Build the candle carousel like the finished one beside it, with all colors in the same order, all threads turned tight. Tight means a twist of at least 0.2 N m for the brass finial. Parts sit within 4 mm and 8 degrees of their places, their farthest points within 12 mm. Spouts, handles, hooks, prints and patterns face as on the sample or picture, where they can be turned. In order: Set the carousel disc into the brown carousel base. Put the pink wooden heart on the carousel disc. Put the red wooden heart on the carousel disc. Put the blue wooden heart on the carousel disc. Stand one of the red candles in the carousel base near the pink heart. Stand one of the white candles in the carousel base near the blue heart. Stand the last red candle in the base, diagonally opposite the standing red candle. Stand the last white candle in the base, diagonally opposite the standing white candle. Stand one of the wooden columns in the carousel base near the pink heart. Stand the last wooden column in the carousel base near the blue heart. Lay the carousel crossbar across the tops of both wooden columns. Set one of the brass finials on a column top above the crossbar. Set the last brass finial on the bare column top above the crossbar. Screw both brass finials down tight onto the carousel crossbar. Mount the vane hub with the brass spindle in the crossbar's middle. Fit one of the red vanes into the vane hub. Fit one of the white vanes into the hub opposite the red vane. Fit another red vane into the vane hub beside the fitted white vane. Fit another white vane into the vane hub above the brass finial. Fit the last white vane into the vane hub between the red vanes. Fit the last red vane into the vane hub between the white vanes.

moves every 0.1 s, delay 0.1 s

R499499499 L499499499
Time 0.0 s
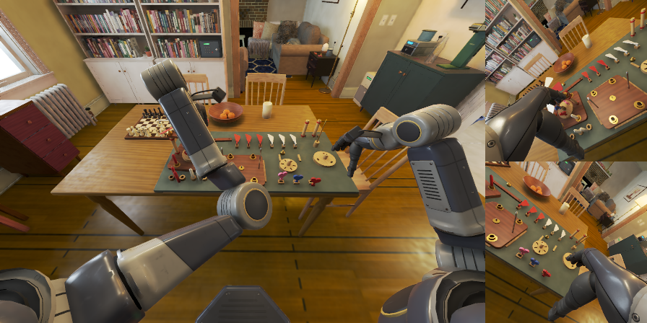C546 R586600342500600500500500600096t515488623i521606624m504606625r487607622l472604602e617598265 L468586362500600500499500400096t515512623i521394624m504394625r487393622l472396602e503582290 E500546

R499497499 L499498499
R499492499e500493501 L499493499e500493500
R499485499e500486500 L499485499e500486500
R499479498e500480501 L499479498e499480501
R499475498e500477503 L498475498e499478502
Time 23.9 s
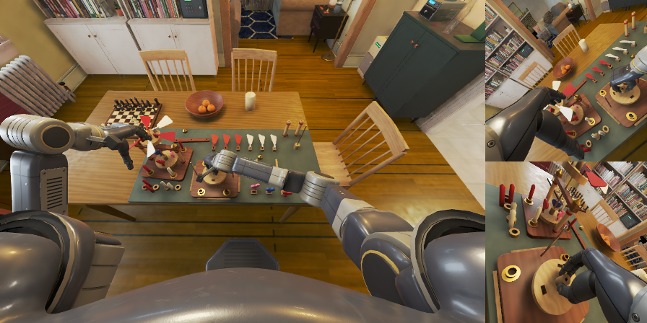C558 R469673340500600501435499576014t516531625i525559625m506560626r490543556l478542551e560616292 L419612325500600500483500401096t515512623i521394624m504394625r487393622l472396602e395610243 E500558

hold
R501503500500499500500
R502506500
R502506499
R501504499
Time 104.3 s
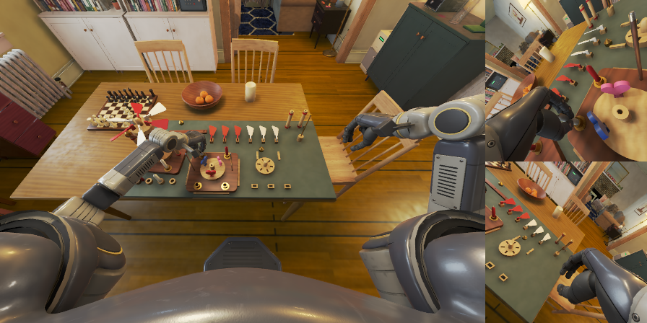C558 R588602325500600500482500598017t515531625i524563625m506563625r490540566l479539560e615605250 L454659361496600508449505414002t515463623i524450624m506441625r490457556l478459551e399608269 E500558

hold
L499505499
Lt500488496i499503499m500509496e499498502
L499502499t500496499i500501500m500503499
L499500499t500501500i500499500m500499500
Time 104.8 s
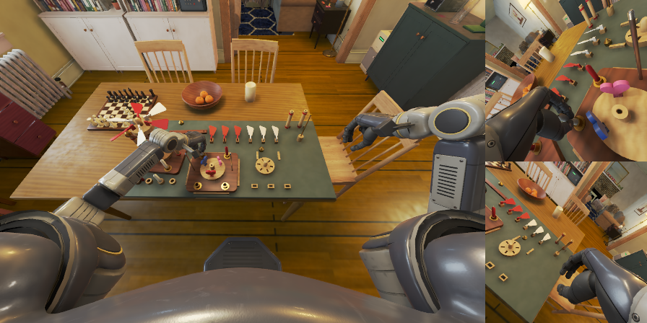C558 R588602326500600500482500598017t515531625i524563625m506563625r490540566l479539560e615605250 L454659361496600509449505414002t515463623i524450624m506441625r490457556l478459551e399608269 E500558

Lt500502500i500498500m500498500
L499500499t500503500i500497500m500497500
L499498499t500504500i500495500m500496500
L500495499t500506500i501487500m500494500r500501502l501501504
L500488499i501485500m500496500r500502506l500501503
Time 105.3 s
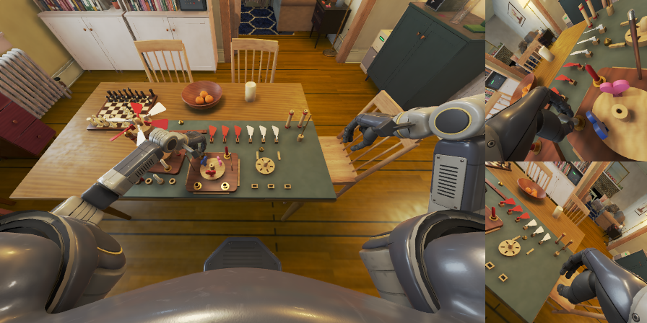C558 R588602325500600500482500598017t515531625i524563625m506563625r490540566l479539560e615605249 L454659360496600508449505414010t515467624i524446624m506437625r490457556l478459551e398607269 E500558

L500481499t500503501i500491501m500499501r500501504l501502506
L499478499i499498501m500501500l500500503
L500478499m500501500r500500502l500500503
L500486499l500500502
Lr500500502
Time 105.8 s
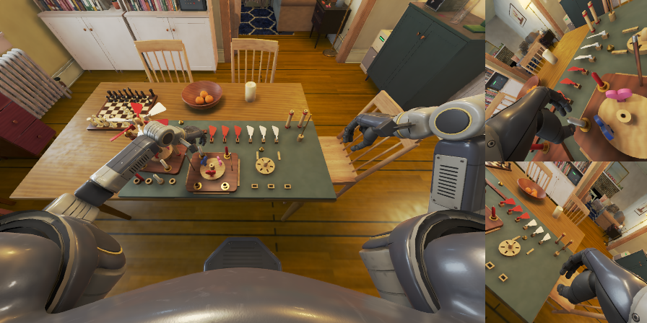C558 R588602325500600500483500598017t515531625i524563625m506563625r490540566l479539560e616605249 L454650360496600508449505414023t515472625i524434625m506434625r490459561l478460557e397604270 E500558

L500499499t500501500r500500502
Lr500500502l501500501
L500498499t500504500i500496500m500496500r500500502
L499489499500499500500t500507500i500493500m500492500
L499479499r500501501e495489507
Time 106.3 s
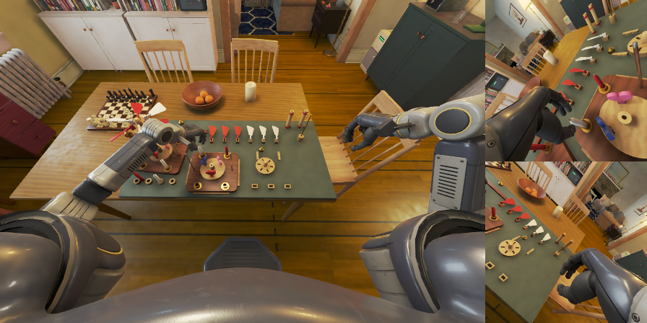C558 R588602325500600500482500598017t515531625i524563625m506563625r490540566l479539560e616605249 L454648360496600508449505414027t515474625i524432625m506432625r490459565l479460559e396604271 E500558

L500467499499499500500i500496500r500501501e493483510
L500458500499498499500e493480512
L500451499e493477513
L500448499499499500500e493474515
L498446498499498500500e494472515
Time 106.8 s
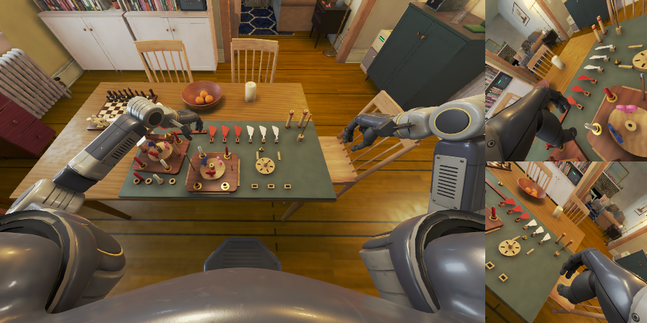C558 R588602325500600500482500598017t515531625i524563625m506563625r490540566l479539560e615605249 L454627360497600507451504413038t515479625i524427625m506426625r490460566l479460559e393595275 E500558

L495448496499498499500e493473510
L484455489499498499500
L472464482
L461479476499499500500
L456491472499498500500
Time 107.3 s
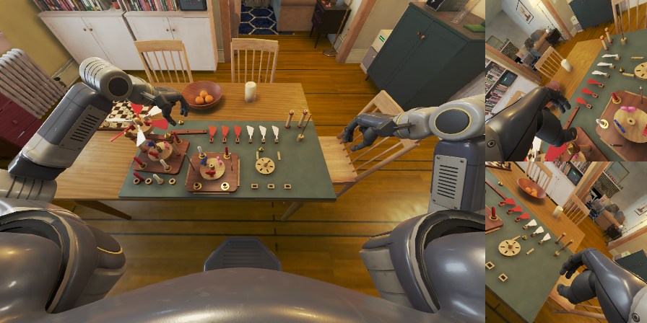C558 R588602325500600500482500598017t515531625i524563625m506563625r490540566l479539560e615605249 L445603355497600506454504411038t515479625i524427625m506426625r490460566l479460559e387583276 E500558

L454498471499498499500e487506459
L454500471499498499500e489506457
L455500471e493507458
L455500471499499500500
L455500471499498500500
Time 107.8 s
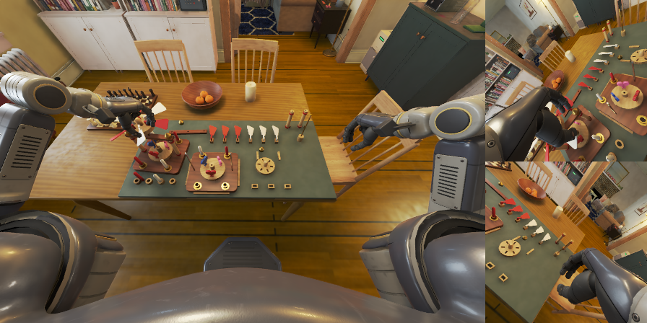C558 R588602325500600500482500598017t515531625i524563625m506563625r490540566l479539560e616605249 L420602339498600504457503410038t515479625i524427625m506426625r490460566l479460559e381586253 E500558

L455500472
L455502472499498500500e502504468
L457508472498498500500e504504470
L464522477e509513475
L474536483499499499500e513521480
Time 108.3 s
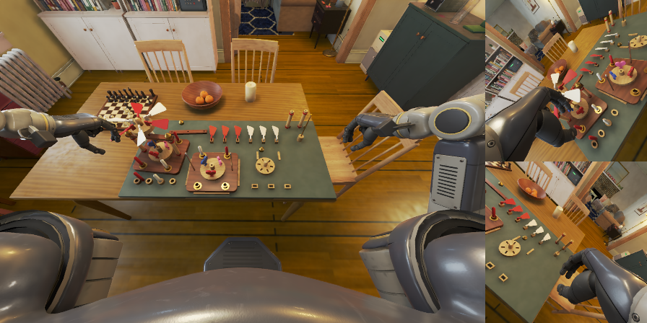C558 R588602325500600500482500598017t515531625i524563625m506563625r490540566l479539560e616605249 L396605325498600503460502408038t515479625i524427625m506426625r490460566l479460559e382590235 E500558

L486546491499498499500e516525485
L496550497499498500500e518526490
L501552499499498501500e519525493
L500552500e518524495
L496548505500498500500e514519502
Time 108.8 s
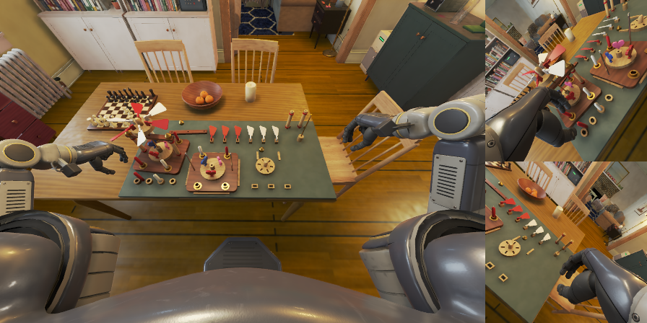C558 R588602325500600500482500598017t515531625i524563625m506563625r490540566l479539560e616605249 L391631322499600501463500407038t515479625i524427625m506426625r490460566l479460559e391603227 E500558

L493543512e509513509
L491531518499499500500
L489520519
L492514513
L497512505
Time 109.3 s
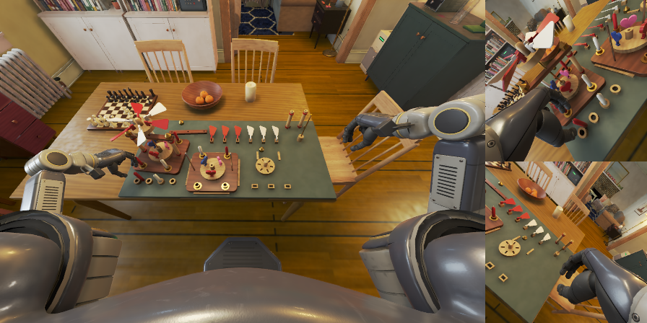C558 R588602325500600500483500598017t515531625i524563625m506563625r490540566l479539560e616605249 L386650329500600499465499406038t515479625i524427625m506426625r490460566l479460559e394609232 E500558

L500507500
hold
hold
L500499499
L500500499t500494500i500504500m500504500
L500504499t500493500m500505500
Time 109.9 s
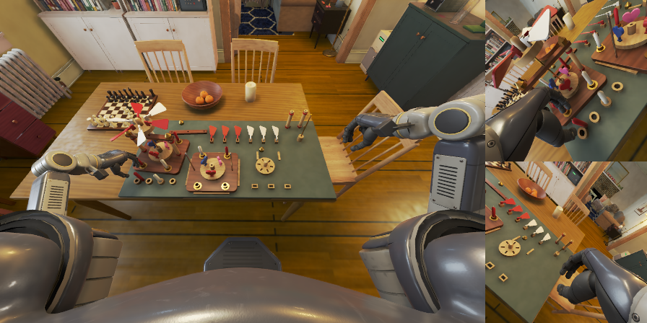C558 R588602325500600500483500598017t515531625i524563625m506563625r490540566l479539560e616605249 L386652330500600500465499406037t515479625i524427625m506427625r490460566l479460559e395610233 E500558

L500511499501499499500t500494500i500504500m500505500
L501519499t500494500i500504500m500505500
L501523499t500495500i500504500m500505500
L500519499t500495500i500504500m500505500
L500512499t500495500i500504500m500505500
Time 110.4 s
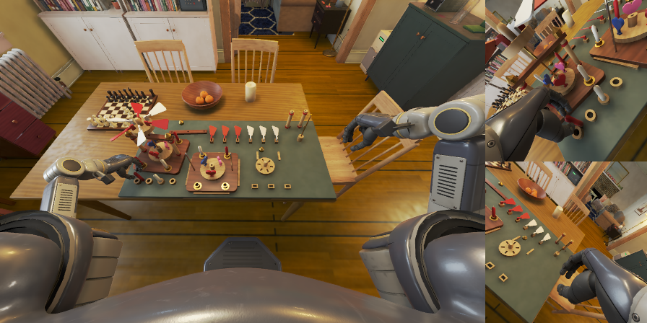C558 R588602325500600500482500598017t515531625i524563625m506563625r490540566l479539560e616605249 L386661330501600500466500406019t515469625i524434625m506435625r490460566l479460559e398613234 E500558

L500505499t500495500i500504500m500505500
Lt500495500i500505500m500505500
Lt500495500i500505500m500505500
Lt500498500i500505500m500503500
Lt500496499i500501500m500501500
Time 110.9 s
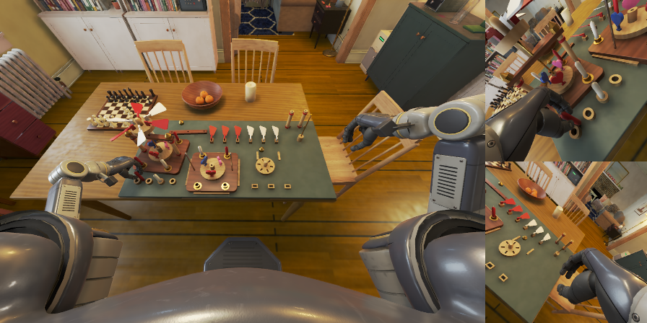C558 R588602325500600500482500598017t515531625i524563625m506563625r490540566l479539560e616605249 L386663330501600500466500406008t515464625i524440626m506442626r490460566l479460559e399614234 E500558

Lt501491497i499502499m500502498r500500499
Lt501487495i499503498m500505497r500500497l500500497
Lt501487495i499506498m500506497
Lt501489496r500500497
Lr500500497l501499498
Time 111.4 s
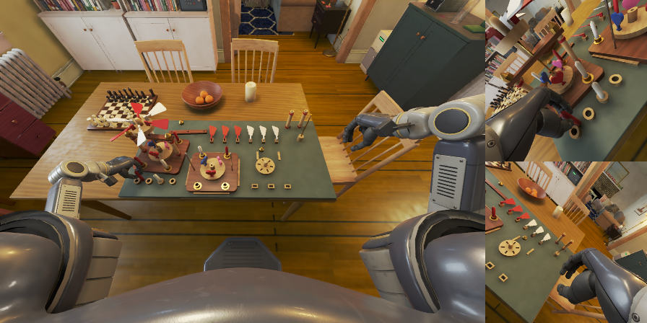C558 R588602325500600500482500598017t515531625i524563625m506563625r490540566l479539560e616605249 L386663330500600500466500406006t516461624i524439625m506442625r490460563l479460557e399614234 E500558

L500497499r500500497l501499498
L500494499e496496499
L500490499r500500497l500500498
L501488499
L500488499t500490497r500499497l500500498
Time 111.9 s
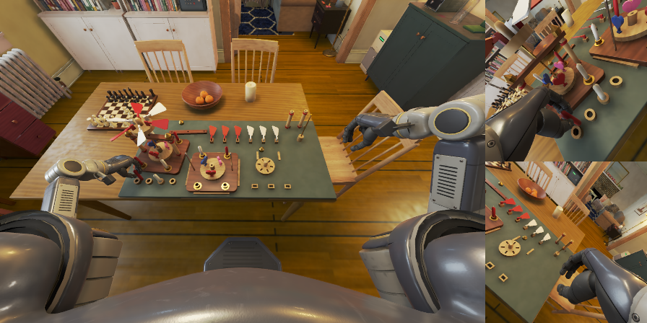C558 R588602325500600500482500598017t515531625i524563625m506563625r490540566l479539560e616605249 L386660330500600500466501406006t516461624i524440626m506442625r490460559l479460554e398613233 E500558

L500489499
L500493499
L500497499r499499499l500499499
hold
hold
L505492496500505500500r500498499
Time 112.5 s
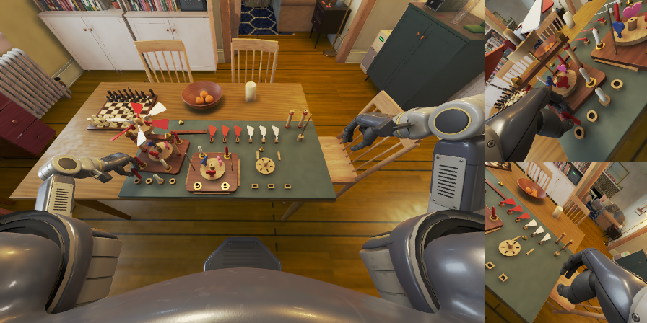C558 R588602325500600500482500598017t515531625i524563625m506563625r490540566l479539560e616605249 L386657330500600500466500406006t515462624i524440625m506442625r490459557l478459551e397612233 E500558

L510485491500510499500
L519484483501512499500
L528487476501513499500e505502482
L536490471500514499500e509504479
L539493469500514499500e516509480
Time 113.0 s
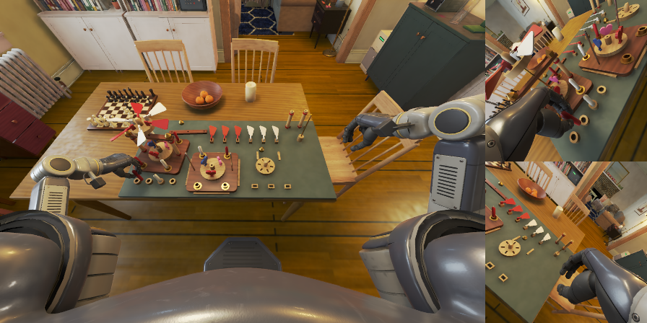C558 R588602325500600500483500598017t515531625i524563625m506563625r490540566l479539560e616605249 L394651323502600501451502413006t515462624i524440625m506442625r490457556l478458551e398611229 E500558

L541494473500513499500e535528493
L542494478500513498500e553542510
L545494486500513498500e553538520
L549494493500513499500e543527522
L550494501500514499500e528516521
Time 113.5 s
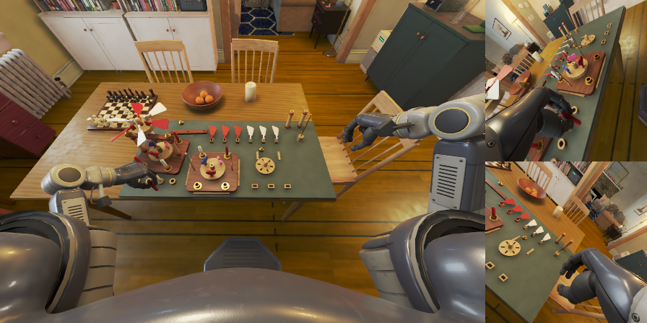C558 R588602326500600500483500598017t515531625i524563625m506563625r490540566l479539560e616605250 L416647311504600502431504428006t515462624i524440625m506442625r490457556l478458551e418626228 E500558

L549494509500514499500e509506519
L546496514500514499500
L544497516500514498500e482494518
L537501515500513498500e480492517
L529506512501513498500e485494517
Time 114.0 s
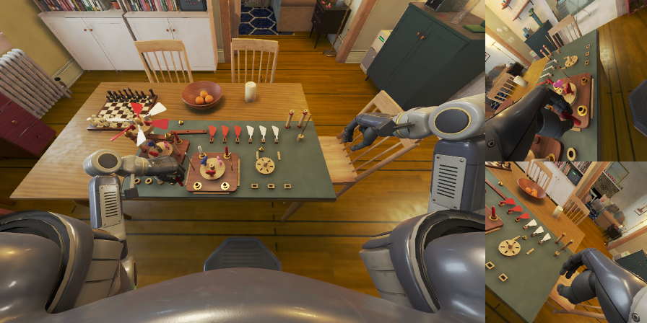C558 R588602325500600500483500598017t515531625i524563625m506563625r490540566l479539560e615605249 L442645316506600501414505449006t515462624i524440625m506442625r490457556l478458551e421629238 E500558

L519510507501512498500
L510511503501510499500
L504508501501506499500
hold
L499500499
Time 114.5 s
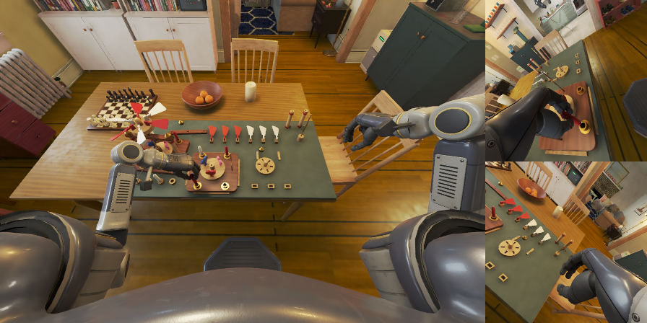C558 R588602325500600500482500598017t515531625i524563625m506563625r490540566l479539560e615605249 L452649320508600500406507467006t515462624i524440625m506442625r490457556l478458551e416627244 E500558

hold
hold
L500505499500500501500
L500513499500500502500
L500513499
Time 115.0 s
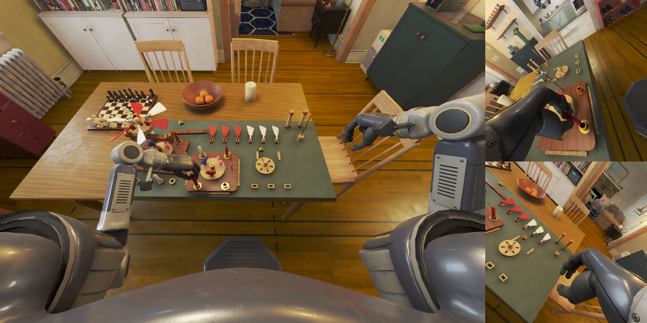C558 R588602325500600500482500598017t515531625i524563625m506563625r490540566l479539560e616605249 L452650320507600500406507467006t515462624i524440625m506442625r490457556l478458551e417627244 E500558

L500508499
L499505499
L499505499
hold
hold
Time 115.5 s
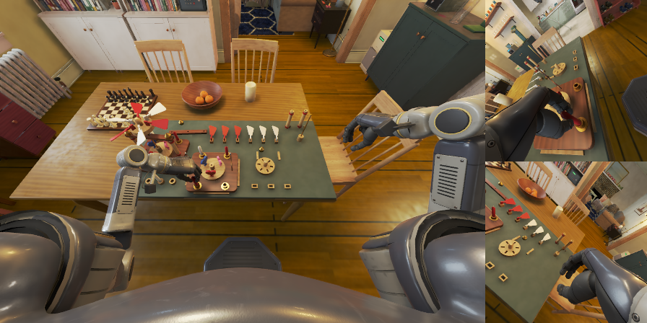C558 R588602325500600500482500598017t515531625i524563625m506563625r490540566l479539560e615605249 L452655320506600500406506467006t515462624i524440625m506442625r490457556l478458551e419628242 E500558

L500504499
L500508499t501484494i498509497m499507497
L500509499t501481493i498510496m499508497
L499510499i498511496m500509497
L499510499m500508497
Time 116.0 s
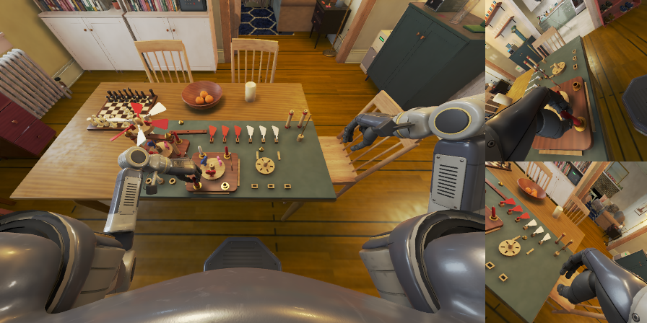C558 R588602325500600500482500598017t515531625i524563625m506563625r490540566l479539560e615605250 L452657320506600501406506467004t515461624i524440625m505443625r490457556l478458551e420629242 E500558

L499510499
hold
L500505499
hold
hold
L500502499t501491497i499506498m500504498
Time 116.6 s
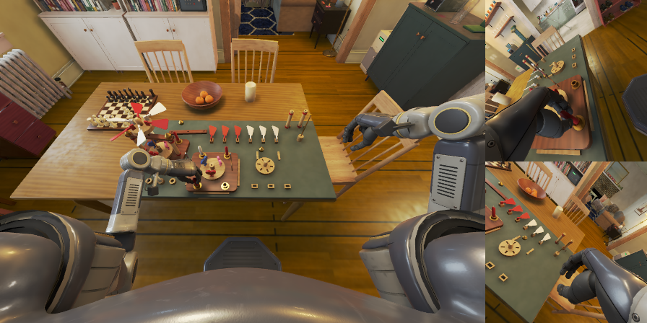C558 R588602326500600500482500598017t515531625i524563625m506563625r490540566l479539560e615605250 L452659321506600501406506467004t515460624i524440625m506443625r490457556l478458551e421629242 E500558

L500500499t500499500i500501500m500501500
L500500499t500501500i500498500m500498500
Lt500502500i500497500m500497500
L500499499t500503500i500496500m500496500
L500495499t500509500i500493500m500492500r500501502l500501502
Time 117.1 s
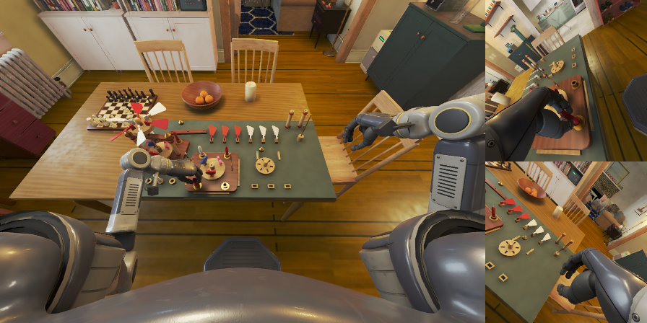C558 R588602325500600500482500598017t515531625i524563625m506563625r490540566l479539560e616605249 L452659320506600500406506467009t515463624i524437625m506441625r490457556l478458551e421629241 E500558

L499488499i499495500r500503503l500501504
L499482499i499500500r500501505l500501503
L500478499m501499500r500501503l501501505
L500478499t500501500r500500502e487493506
L500486499r500500502l501501503
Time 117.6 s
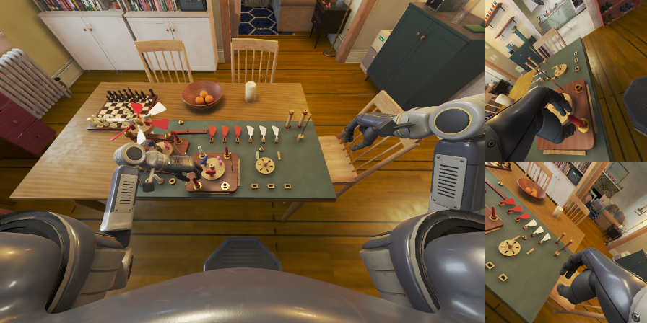C558 R588602325500600500483500598017t515531625i524563625m506563625r490540566l479539560e616605249 L452651320506600500406506467022t515471624i523434625m506434625r490459561l478460557e418628243 E500558

L500495499r500500502l500500502
Lr500500502
Lr500500502l500500501
Lr500500502
Lr500500502
L496496497500497500500t500508500i500492500m500493500
L491490494500491501500
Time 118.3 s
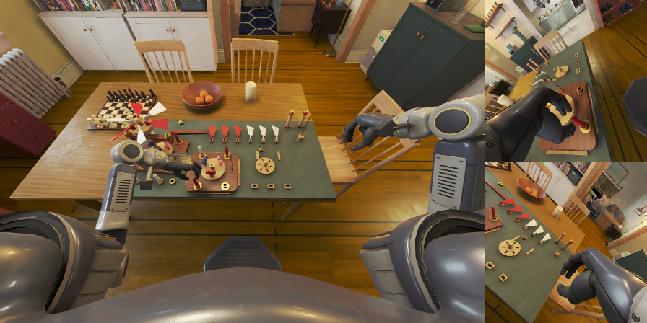C558 R588602325500600500482500598017t515531625i524563625m506563625r490540566l479539560e615605249 L452648320506600500406506467023t515472624i523435625m507434625r490459565l478461559e416627244 E500558

L482488488500486501500
L472491480499484501500
L462496477499483501500
L455500478499482501500
L452502489499482501500e515504493
